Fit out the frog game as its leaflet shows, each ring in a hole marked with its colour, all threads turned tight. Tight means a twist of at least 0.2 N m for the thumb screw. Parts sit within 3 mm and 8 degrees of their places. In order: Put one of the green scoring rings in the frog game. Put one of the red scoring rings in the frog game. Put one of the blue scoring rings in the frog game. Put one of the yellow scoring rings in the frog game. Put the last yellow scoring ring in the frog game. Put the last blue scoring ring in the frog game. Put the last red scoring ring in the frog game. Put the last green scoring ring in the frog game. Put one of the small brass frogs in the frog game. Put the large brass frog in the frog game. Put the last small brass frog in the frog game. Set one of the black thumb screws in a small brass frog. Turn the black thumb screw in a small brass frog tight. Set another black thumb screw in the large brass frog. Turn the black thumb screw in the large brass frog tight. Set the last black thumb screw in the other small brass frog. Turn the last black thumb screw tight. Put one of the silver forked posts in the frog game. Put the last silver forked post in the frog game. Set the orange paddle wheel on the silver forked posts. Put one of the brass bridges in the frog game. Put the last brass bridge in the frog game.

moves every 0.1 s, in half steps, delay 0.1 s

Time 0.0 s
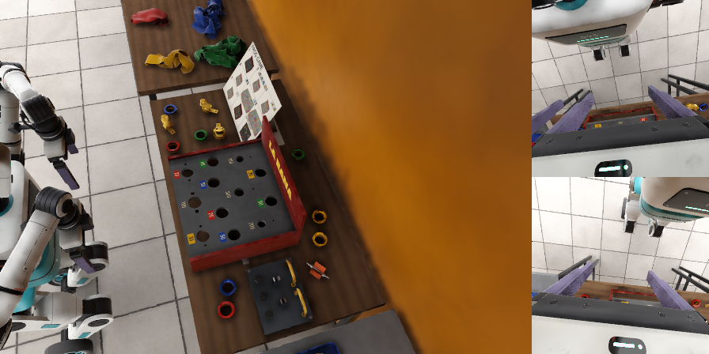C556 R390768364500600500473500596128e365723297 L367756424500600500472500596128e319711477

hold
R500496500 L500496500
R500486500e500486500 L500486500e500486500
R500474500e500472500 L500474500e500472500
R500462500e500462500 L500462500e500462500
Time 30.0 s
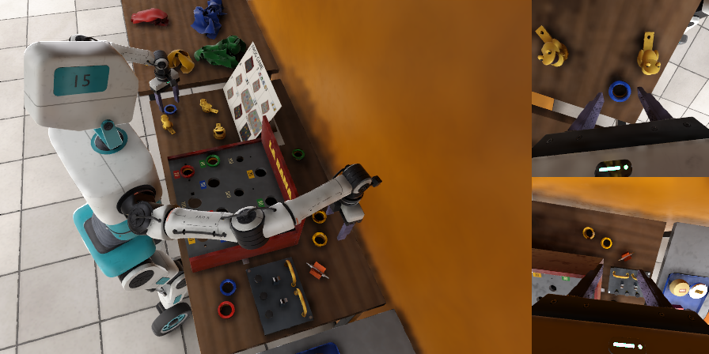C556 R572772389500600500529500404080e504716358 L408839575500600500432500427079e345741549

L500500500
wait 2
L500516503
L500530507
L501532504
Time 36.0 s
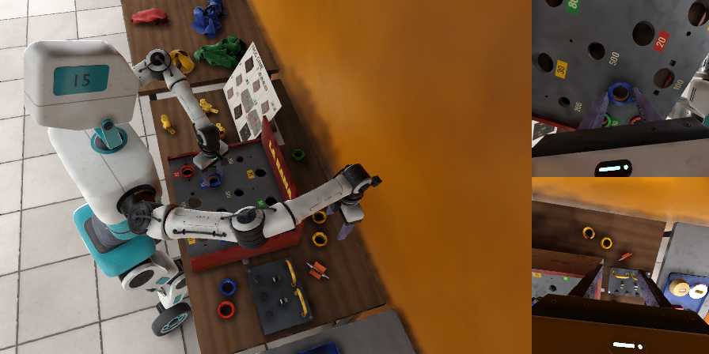C556 R572772390500600500529500404080e504716358 L469819461500600500432500427057e424727516

L500512500
L500516500
hold
L500502500
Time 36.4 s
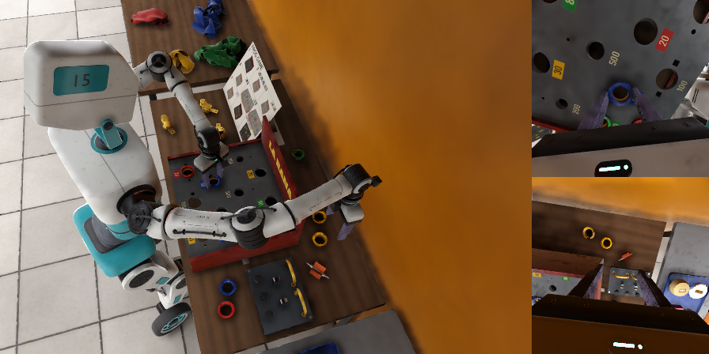C556 R572772389500600500529500404080e504716358 L469822461500600500432500427057e424728516

hold
hold
R501516514 L500504500
R502534530e507522507 L500510500500500500512
R505556551500500497500 L500510500
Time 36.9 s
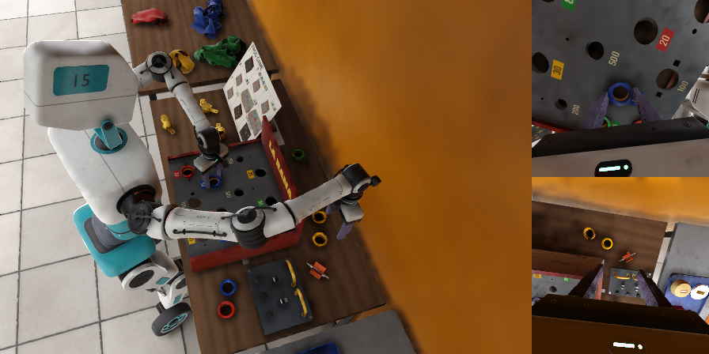C556 R572774392500600500529500404080e504716358 L469822461500600500432500427057e424729516

R506574567501500494500 L500500500
R506582577503500493500 L500480500
R506586580504500492500 L496456505500500500523
R506586580503500490500 L484436526
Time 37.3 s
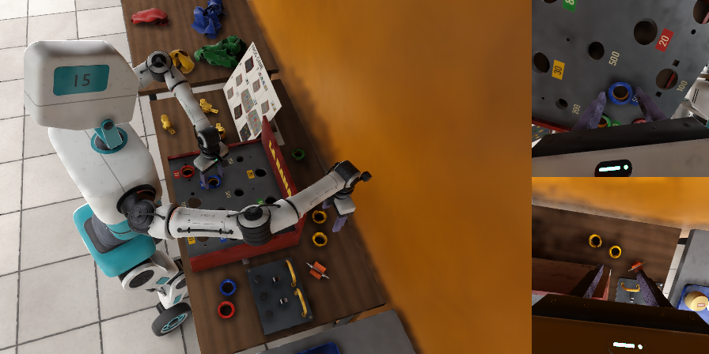C556 R573790406504600501529499404080e508722363 L469820461500600500432500427078e424729516

R504586578503500490500 L469424549
R504588578505498489500 L454428570
R508590576506498491500 L446440583
R507594569504500492500 L442448591
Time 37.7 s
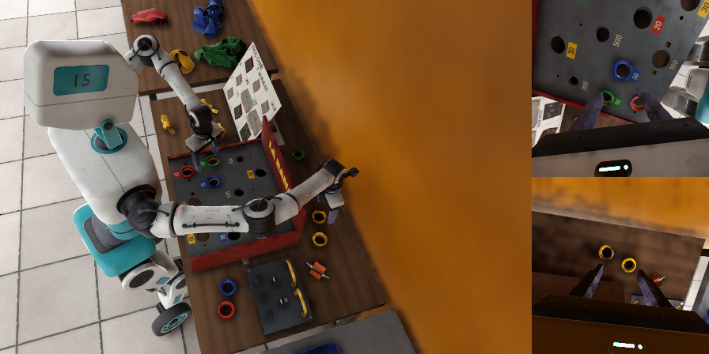C556 R574810424511599503530499404080e510730372 L461805473501600500431501427080e414720525

R507596561501500492500 L440456595e403480557
R505592545503500493500 L437460594e399484551
R504582529504500495500 L438460596
R504562512 L438460596
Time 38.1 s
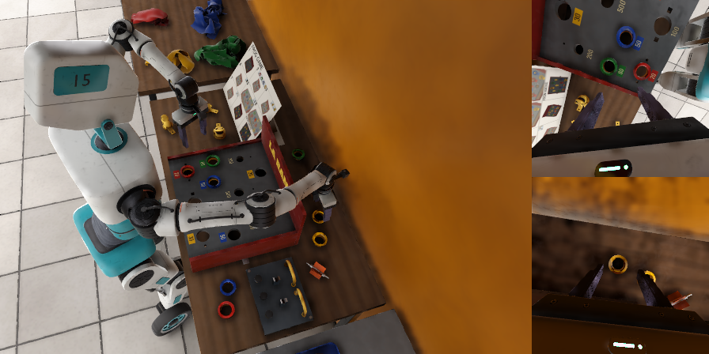C556 R575831435515599504529500404080e511741384 L448794494501600500431500427080e392716539

R502540503500500497500 L438460596
R503518500 L438460596
L438460596e403510513
L438460596e410512505
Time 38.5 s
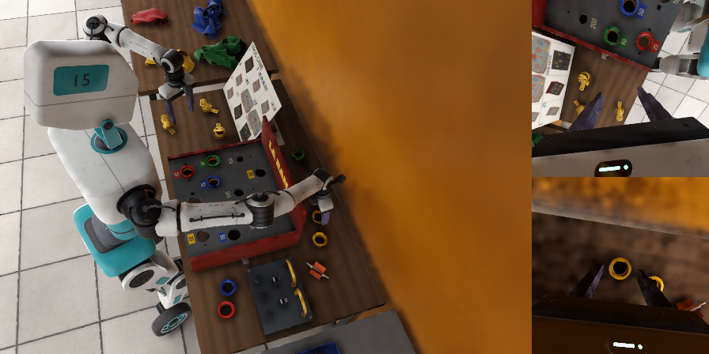C556 R576838436516599505529500404080e511747388 L435785515501600499431500427080e369718546

L438462596e417516501
R500500500 L438462599
L440460598
L444462587
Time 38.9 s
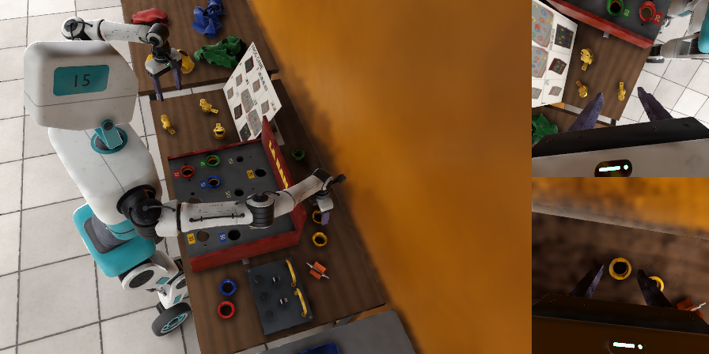C556 R576838437516599505529500404080e511747387 L421777536501600499431500427080e349722547

L450468575
L465478557
L478486538
L490494520
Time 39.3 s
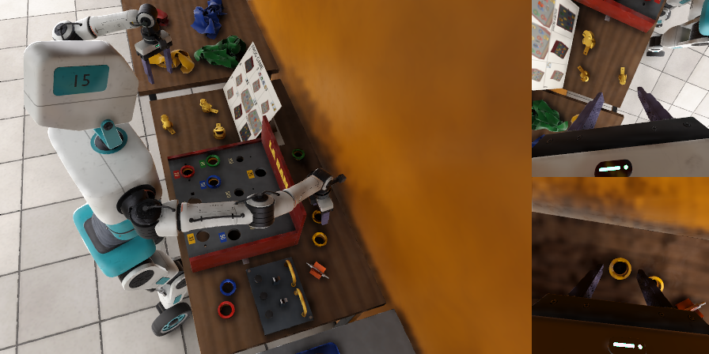C556 R576838437516599505529500404080e511747387 L412770551501600499431500427080e340725545

L497498507
hold
hold
R501516502
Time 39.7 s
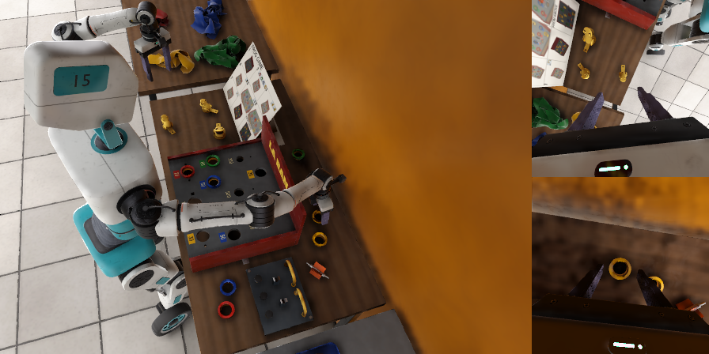C556 R576838436516599505529500404080e511747387 L411770552500600500431500427080e340725545

R504532502502500499500
R501534502
R500524500
R500512500
